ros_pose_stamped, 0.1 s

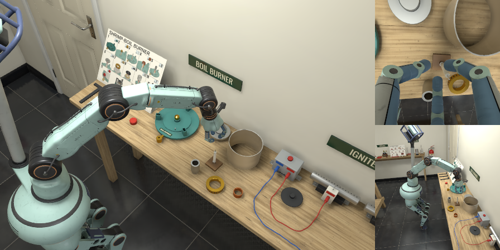R 595 -297 153, 18 -8 -98, -31 -95 2, 25, tips 0 -21 147, 17 10 147, -18 10 147. Base. Camera -105 -920 1330, 42 49 -76, 76 -66 0
pose: {position: {x: 0.5948, y: -0.2967, z: 0.1533}, orientation: {x: 0.983, y: -0.154, z: 0.097, w: 0.028}}
gripper: {position: 0.0248}
thumb: {thumb_x: 0.0000, thumb_y: -0.0209, thumb_z: 0.1467}
index: {index_x: 0.0174, index_y: 0.0101, index_z: 0.1469}
middle: {middle_x: -0.0175, middle_y: 0.0102, middle_z: 0.1467}
base: {forward: 0.0000, left: 0.0000, turn_left: 0.000}

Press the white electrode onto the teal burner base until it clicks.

pose: {position: {x: 0.5738, y: -0.3229, z: 0.1530}, orientation: {x: 0.985, y: -0.168, z: 0.029, w: 0.007}}
gripper: {position: 0.0249}
thumb: {thumb_x: 0.0000, thumb_y: -0.0210, thumb_z: 0.1467}
index: {index_x: 0.0177, index_y: 0.0105, index_z: 0.1472}
middle: {middle_x: -0.0173, middle_y: 0.0099, middle_z: 0.1469}
